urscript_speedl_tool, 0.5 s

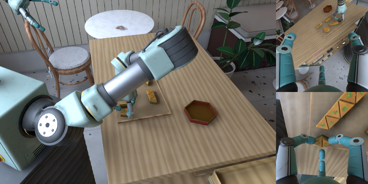R -53 703 681, 0 100 0, 99 0 -12, 38, tips 0 -27 133, 23 13 133, -23 13 133. L -409 414 956, 80 58 -13, -7 -12 -99, 142, tips 0 82 147, 71 -41 147, -71 -41 147. Base. Camera 738, 0 66 75, 100 0 0

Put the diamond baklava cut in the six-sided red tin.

speedl(in_tool([0.000, 0.000, 0.011, 0.00, 0.00, 0.00]), a=5) # right
rq_move(189) # right
set_thumb([0.000, 0.005, -0.001]) # right
set_index([-0.004, -0.002, 0.000]) # right
set_middle([0.004, -0.002, 0.000]) # right
speedl(in_tool([0.000, 0.000, 0.000, 0.00, 0.00, 0.00]), a=5) # left
rq_move(0) # left
set_thumb([0.000, 0.000, 0.000]) # left
set_index([0.000, 0.000, 0.000]) # left
set_middle([0.000, 0.000, 0.000]) # left
set_base([0.000, 0.000, 0.000])
